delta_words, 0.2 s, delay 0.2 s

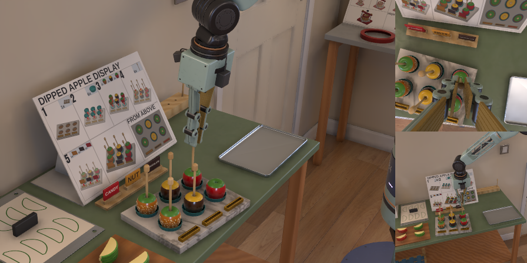R 15 748 1394, -11 99 8, 55 0 83, 12. Base. Camera 918, 1 47 88, 100 -3 0

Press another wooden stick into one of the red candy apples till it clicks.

R down 13 close 12 B500500500
